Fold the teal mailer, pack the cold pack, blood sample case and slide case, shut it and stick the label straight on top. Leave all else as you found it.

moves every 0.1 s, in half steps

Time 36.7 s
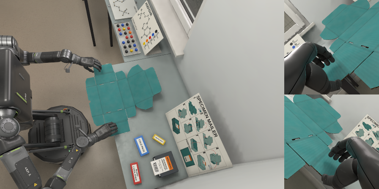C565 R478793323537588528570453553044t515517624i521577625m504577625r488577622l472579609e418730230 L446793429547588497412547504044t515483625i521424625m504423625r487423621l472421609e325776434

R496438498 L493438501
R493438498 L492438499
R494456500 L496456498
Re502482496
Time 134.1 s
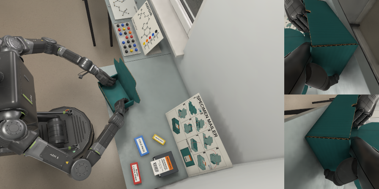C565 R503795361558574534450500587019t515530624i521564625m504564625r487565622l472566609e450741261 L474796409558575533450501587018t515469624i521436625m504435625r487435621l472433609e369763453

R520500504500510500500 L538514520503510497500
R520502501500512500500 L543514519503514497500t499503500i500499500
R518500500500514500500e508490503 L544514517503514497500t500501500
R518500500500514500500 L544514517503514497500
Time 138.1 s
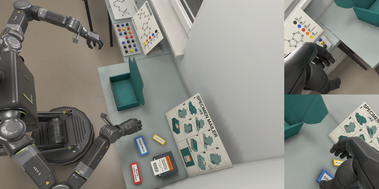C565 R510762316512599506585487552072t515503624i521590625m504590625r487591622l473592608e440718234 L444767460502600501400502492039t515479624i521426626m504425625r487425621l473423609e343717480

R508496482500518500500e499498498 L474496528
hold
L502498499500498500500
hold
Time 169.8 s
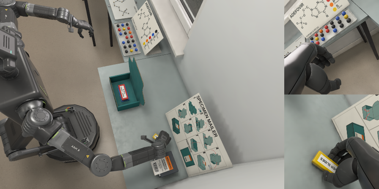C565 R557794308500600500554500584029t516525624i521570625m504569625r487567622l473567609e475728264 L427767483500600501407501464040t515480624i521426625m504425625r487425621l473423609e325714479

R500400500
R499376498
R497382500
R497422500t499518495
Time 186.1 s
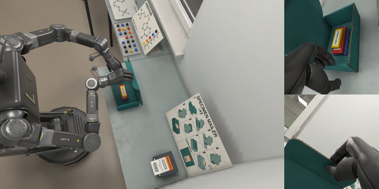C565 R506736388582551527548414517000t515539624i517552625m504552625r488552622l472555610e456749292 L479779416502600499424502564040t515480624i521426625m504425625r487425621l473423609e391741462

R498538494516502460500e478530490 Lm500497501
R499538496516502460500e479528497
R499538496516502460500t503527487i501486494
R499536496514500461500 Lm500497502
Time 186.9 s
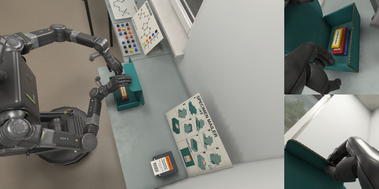C565 R505745387595511530510401503001t516538624i521553626m504554626r487554623l473553609e451757293 L479779416501600499424501564040t515480624i521426625m504425625r487425621l473423609e391741462

R500518494t500501499i499499499m500500499r500499500l500501500 Lm500497502
R500518494t500499500i499499499m500500499r500500499l500501500
R503516495t500495500i499505499m500505499r500505500l500506500
R502516493500500503500t500490501i499514500m500510500r500511499l499512500
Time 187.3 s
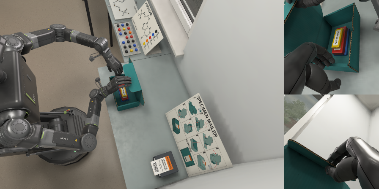C565 R504748387595510530510401503005t515537624i519557626m503557625r487556622l473556609e450758293 L479779416501600499424502564040t515480624i521426625m504425625r487425621l473423609e391741462

R502516493t500495500i500507499m501507500l500509500
R502516493t500492500i501509498m501510499r501510498l500510500
R500524494498500507500i501504499m501507499r501509498
R498536494495500515500i501503499m500506499
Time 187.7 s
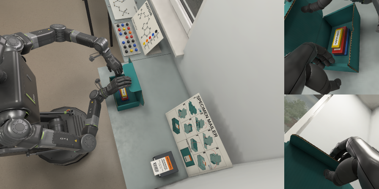C565 R504750386594511531511401503025t515529624i520569624m504569625r488568621l473568609e449758292 L479779416501600499424502564040t515480624i521426625m504426625r487425621l473423609e391741462

R502542496495502518500i501500500m500502500
R510540499496502511500i501497500m500499500r500498501
R514530501i501495500m500496500r499496501e499500508
R510518499i501493500m500495500r499496501
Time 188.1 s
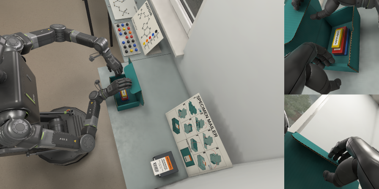C565 R505758386593520530519402506033t515526624i521573625m504575625r488571621l473570609e448760292 L479779416501600499424502564040t515480624i521426625m504426625r487425621l473423609e391741462

R491490492500500503500i500493500m500493500
R462456480498498504500i500494500m500492500
R443436468497494508500i499495500m500493500r500499500
R443440459493490517500i499496500e506484434
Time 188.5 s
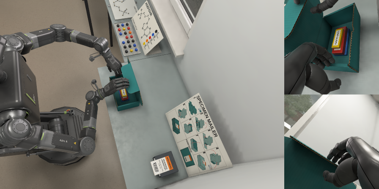C565 R499752383592522531521403507026t515525624i522567625m505567625r487569621l473570609e448759287 L479779416501600499424502565039t515480624i521426625m504426625r487425621l473423609e391741462

R449452457491484523500m499499500e509476428
R453456459491482526500i500501500m499501500e510470430
R461468468491484521500i500502500m500502500
R477480483
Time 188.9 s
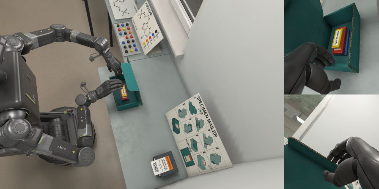C565 R489744376584539539535408516026t515526624i521566626m504567625r487568621l473570609e450754274 L479779416501600499424501564039t515480624i521426625m504426625r487425621l473423609e391741462

R492494494498496504500 Lm500496502
Ri500501500
hold
R500498497501500502500t500499500i500502500m500501500r500501500l500501500 L497504503
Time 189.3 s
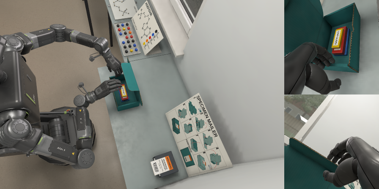C565 R488743375582541540537409518027t515526624i521568626m504568625r487568621l473570609e450754273 L479779416501600499424501564039t515480624i521426625m504426625r487425621l473423609e391741462

R507498483503500516500i500501500 L493482514498494504500
R511498467506498532500t500498500i500502500m500502500r500502500l500502500 L488458526493486504500
R514496456509496540500 L489452533484476503500m500499500
R513496454509494540500t500498500i500502500m500502500r500502500l499502500e504464446 L491462529479470503500m500502498
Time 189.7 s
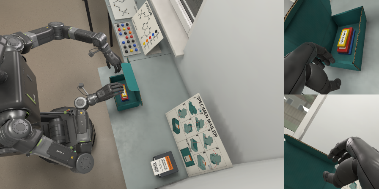C565 R490744369572555543554417515031t515524624i521570626m504570625r487570621l473572609e449751267 L477772420500600492417504556041t515480624i521426625m504423627r487425621l473423609e388739465

R515494453509494540500 L492476528477466504500m500503498
R515496453510494542500t500498500i500502500m500502500r500502500l500502500 L495478528477464504500
R515498453510494542500l500502500 L495480528477464504500
R515498453510496542500t500498500i500502500m500502500r500502500l500502500 L495478528476464503500e468494518
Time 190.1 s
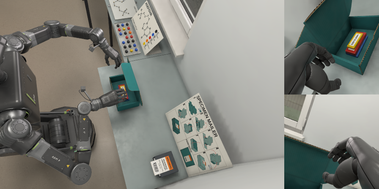C565 R493744361552569550575435513035t515522624i521572626m504572625r487572621l473574609e450743256 L477768426501597477406509533040t515480624i521426625m504425625r487425621l473423609e382739468

R516496454509496540500 L494478527476464503500
R520500453507494542500 L494478527476464503500
R544506453507494542500e492440448 L494478527477466504500
R570516452508494543500 L499480530477466504500
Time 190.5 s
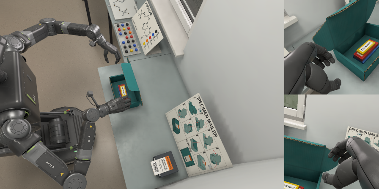C565 R497745353532578554588454513037t515521624i521573626m504573625r487574621l472575609e448734246 L476765430506593464401510511040t515480624i521426625m504425625r487425621l473423609e375738471

R594520453508496543500 L522476531477466504500m500501500
R604522452510496542500 L542476535477464504500m499500500r500501500
R610524452509496540500 L557470538477464501500t500496500i500503500m500501500
R607524455509496540500 L557472538477464501500t500501500i501500500m501500500
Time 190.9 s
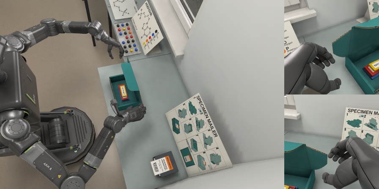C565 R519751343505580560598483515037t515521624i521573626m504573625r487574621l472575609e450725243 L485759437515585450402507482037t515479624i521427625m504426625r487426621l473423609e377738470

R590522475507496536500 L557470538477464501500t500496500i500502500m500501500
R565520499507496529500 L554472535477466504500t500501500i500499500
R524520537504498517500 L551478516481470503500
R493516565 L548490488486476502500
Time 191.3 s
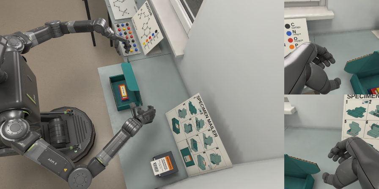C565 R529755345489577563599500516037t515521624i521573626m504573625r487574621l472575609e456724251 L496754442525578443408501461038t515479624i521427625m504426625r487426621l473423609e384738468

R477512571e519508537 L538500456492486499500
R481506557 L529508435
R489500530 L519508433
L515504444
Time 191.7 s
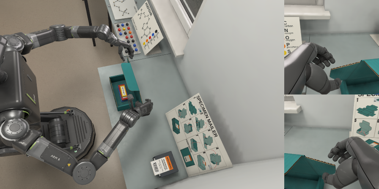C565 R526756355490577563599500516037t515521624i521573626m504573625r487574621l472575609e459726257 L502756431527576442410500457038t515480624i521427625m504427625r487426621l473423609e391740463

L506500468
R497498500 L501498486
hold
hold
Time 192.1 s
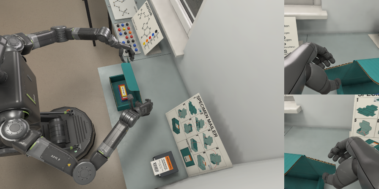C565 R526756355490577563599500516037t515521624i521573626m504573625r487574621l472575609e459726257 L503756428528577442410500457038t515480624i521427625m504427625r487426621l473423609e392741461

hold
hold
L498498501
hold
hold
L498498501
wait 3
Rt500505501i500494500m500495500r500495500l500496500 Lt500496500i500505500m500505500r500505500l500506500
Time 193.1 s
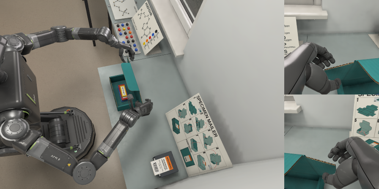C565 R526756355490577563599500516036t515521624i521573626m504573625r487573621l472575609e459726257 L503756428528577442410500457038t515479624i521427625m504427625r487426621l473424609e392741461

hold
Rt500505500i500494500m500495500r500495500l500496500 Li500505500m500505500r500505500l500505500
Rt500506500i500494500m500495500r500495500l500495500 Lt500497500i500505500m500505500r500505500l500505500
Rt500506500i500494500m500495500r500495500l500495500 Lt500497500i500505500m500505500r500505500l500505500
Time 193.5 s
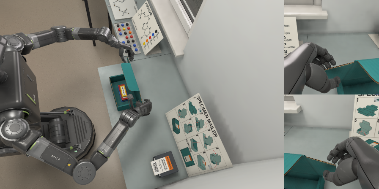C565 R526756355490577563599500516022t515528625i521565626m504566626r487566621l472569609e459726257 L503756428528577442410500457026t515475624i521434625m504434625r487433621l473431609e392741461

Rt500505500i500493500m500495500r500495500l500495500 L497498500t500497500i500505500m500505500r500505500l500505500
Rt500506500i500493500m500495500r500495500l500495500 Lt500497500i500505500m500505500r500505500l500505500
Rt500506500i500493500m500495500r500495500l500494500 Lt500496500i500505500m500505500r500505500l500504500
Rt500506500i500493500m500494500r500495500l500494500 Li500505500m500505500r500505500l500504500
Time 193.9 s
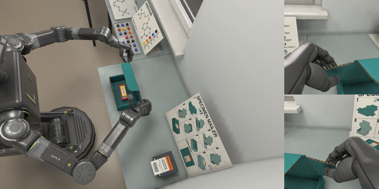C565 R526756355490577563599500516007t515535625i521556626m504559626r487560622l472562609e459726257 L503756428528577442410500457016t515471624i521440625m504440625r487439621l473437609e392741461

Rt500506500i500493500m500494500r500495500l500494500 Lt500496500i500505500m500505500r500505500l500504500
Rt500506499m500494499r500495500l500494500 Lt500496500i500505500m500505500r500505500l500504500
Rt500503499m500494499r500495500l500494500 Lt500496500i500506500m500505500r500505500l500504500
Rt500506498i500496498m500499499r500492500l500492500 Lt500496500i500506500m500505500r501500500l500504500
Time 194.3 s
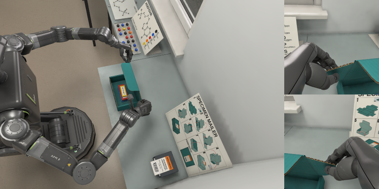C565 R526756355490577563599500516001t515537625i521552626m504554626r487554622l472555610e459726257 L503756428528577442410500457005t516467624i521446626m504446626r487445622l473442609e392741461

Rt501510497i499494498m500499499r500493500 Lt499496500m500504500r500498500l500504500
Rt501515495i499493497m500498498 Lt499496500m500501499r500498500l500504500
Rr501497499
Rr501496498 Lt501496499i500504499m501503499r500501500l500506500
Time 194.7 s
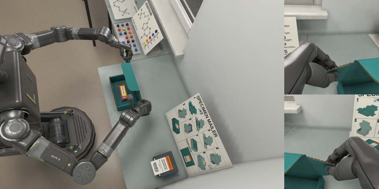C565 R526756355490577563599500516000t515539625i521551626m504554625r487551623l472550610e459726257 L503756428528577442410500457001t515464625i521448626m503447625r487443622l473447609e392741461

Lt501493498i499507498m501505499
Lt501490496i499508497m501506498r500502499
hold
R487500498500508500500 L489500494500490500500t501489496i500505498m500503498
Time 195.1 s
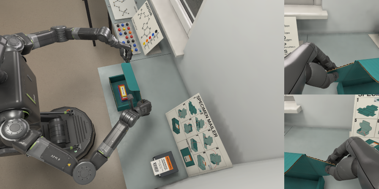C565 R526756355490577563599500516000t515539625i521551626m504554625r487551623l472550610e459726257 L503756428528577442410500457000t515464624i521451625m504449625r487444621l473451609e392741461

R470502497500524500500 L475500487500476500500
R458502497500536500500 L466502479500464500500
R457502503501542502500 L466502474500458500500
R463502509503544500500 L472502471499458498500e495526486
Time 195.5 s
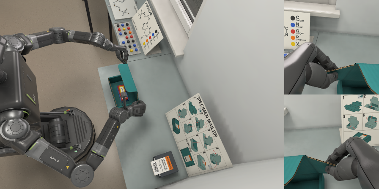C565 R520757354505577563600499492000t514539625i521551626m504555625r486552623l472550610e456728255 L497757426541577451423500437000t514464624i521452625m504448625r487444621l473451609e388745461

R465502515506542500500t503513496r502494497 L478502469496458498500e503528479
R463502519509540498500 L478504466493460495500
R462504520513540497500 L480506462492460491500t504489497
R463504522514540495500m500499500r500499499 L481508460492460488500
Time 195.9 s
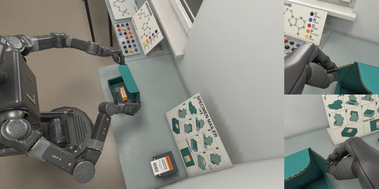C565 R514758356525573563593499464000t516540625i521555627m504553624r488546620l472550610e456735259 L494757422557573462443501418000t515463624i521451625m504448625r487445621l473451609e388751457

R464504526513540497500e505538551 L484510458492460488500
R462506530512540495500t500511496m500499499e507536560 L485512455492460488500
R461512531512538492500 L485516452492460488500
R458520528515536490500t498510497 L483522453493464485500
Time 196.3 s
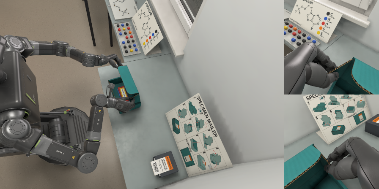C565 R509759359546566559580499439000t518540625i521557627m504552624r488548620l472550610e456742269 L491759415571566476468500405000t516464624i522450625m504450624r487445621l473451609e391759447

R456526525516532488500 L480528456494466481500m500501500e500542442
R453536517519524486500 L473538466495472476500e479542457
R453546507523516480500t496510496 L465550472493480471500e452542473
R458552497521510479500t498505498i500492498e448560492 L464554481493490471500
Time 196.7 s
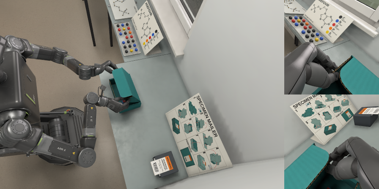C565 R503764360561554557568499427001t517540625i521558627m504553624r488548620l472550610e451752275 L487764411583554487485501401000t517465624i522449626m504450625r487445621l473451609e387768438

R466546495517506483500t501500500i500499500e444560490 L470550489494494478500
R479534497511504491500t502499500i499501500m500501500r500501500l500501500e455548494 L480538496497496487500
R492516499t501498500i499501500m500502500r500502500l500502500e476524497 L492522499
Rt501498500i499502500m500503500r500503500l500503500
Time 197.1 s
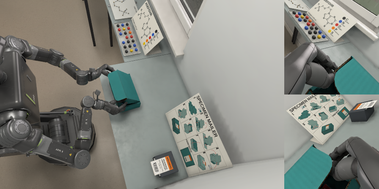C565 R498771359568544559565500424004t518538625i521560628m504554624r488549620l473551610e443761274 L483770409589543490488500401000t518465625i522449626m504450625r487445621l473451609e379772437

R500500503500498500500t500497500i500503499m500503500r500504500l500504500 L500506503500500500500t499488496m500502499
Rt500497500i500504499m500504500r500504500l500504500
R500500503
Rm500503500
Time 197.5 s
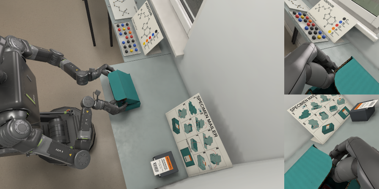C565 R498771359567544559566500425012t518535625i521564627m504559623r488553620l473555609e443761274 L483770410590543490489500401000t518465625i522450626m504451624r487445621l473451609e379772437

hold
Rt499497500i500501499m500505501r500508501l499508500
Rt498497500i500499499m500506502l500509500 Lt498487496
Ri500497499m500506502l500506500
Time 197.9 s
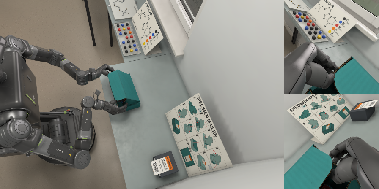C565 R498771359567544559566500425018t516532625i521566626m504564625r488560621l472563610e443761274 L483770410590543490489500401000t517465625i522450626m504451624r487445621l473451609e379772437

Ri500496499m500502501l500503500
Rt499497499i500498498m500502500r500504500l500504500
Rm500499500 L500506500500502503500
hold
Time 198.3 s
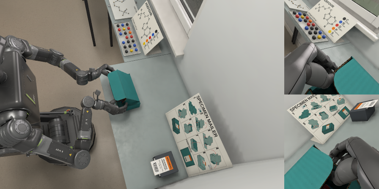C565 R499771359567544559566500425021t515529624i521565625m504566625r488564621l473567610e443761274 L483770410590543490489500401000t517465625i522450626m504451624r487445621l473451609e379772437

Rm500498500
Rt500497501i500502500m500502500r500503500l500503500 Lt497487496
Rr500503500
R487494485t500498500i500502500e483510486
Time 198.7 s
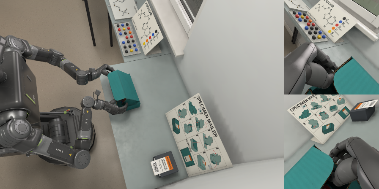C565 R498771359567544559566500425025t515527625i521567625m504567625r488567621l473569610e443761274 L483770410590543490489500401000t516465625i522450626m504451624r487445621l473451609e379772437

R465484454e466514458
R461476422r500501500e465498427
R488472407497498500500i500500501
R514472424490490504500t500498500i500502501m500502500r500502500l500502500 L500504500
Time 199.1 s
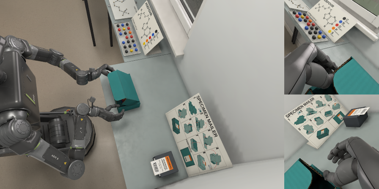C565 R493767347567544559566500425026t515526624i521568625m504567625r488568621l473570610e438761262 L483770410590543490489500401000t516465625i522450626m504451624r487445621l473451609e379772437

R524476458481480509500r500502500
R525476489475474511500t500496500i500503500m500504500r500504500l500504500
R524478500471472512500r500503500
R524476503471470512500t500496500i500504500m500504500r500504500l500504500
